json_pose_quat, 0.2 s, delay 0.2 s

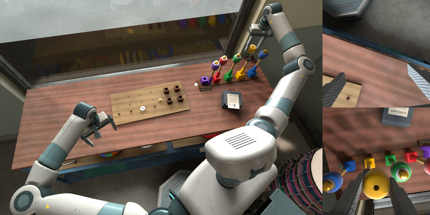R 457 -801 310, 0 1 -100, 71 71 1, 50. L 570 233 253, 0 0 -100, 0 100 0, 128. Base. Camera 99 210 1176, 39 -30 -87, -62 -78 -1
{"right": {"position": [0.457, -0.801, 0.310], "rotation": [0.000, -0.384, -0.923, -0.005], "gripper": 0.050}, "left": {"position": [0.570, 0.233, 0.253], "rotation": [0.001, 0.000, -1.000, -0.001], "gripper": 0.128}, "base": [0.000, 0.000, 0.000]}

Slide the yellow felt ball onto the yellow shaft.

{"right": {"position": [0.453, -0.835, 0.295], "rotation": [-0.002, -0.384, -0.923, 0.001], "gripper": 0.046}}
